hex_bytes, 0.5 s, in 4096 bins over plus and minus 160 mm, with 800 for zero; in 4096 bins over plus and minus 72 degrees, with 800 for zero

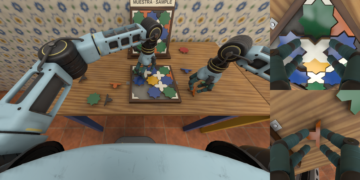R 324 397 271, 0 100 0, 90 0 -43, 20, tips 19 -18 131, 19 18 131, -19 18 131, -19 -18 131. L 57 385 370, 0 100 0, 70 0 72, 50, tips 19 33 131, 19 -33 131, -19 -33 131, -19 33 131. Base. Head 0 57. Camera 439, 0 84 54, 100 0 0

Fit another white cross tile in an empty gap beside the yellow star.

7F58429068017FE80ED1A8008008008008008008008008008008008007DD83B89080280080EAF1800800800800800800800800800800800800800800800800800
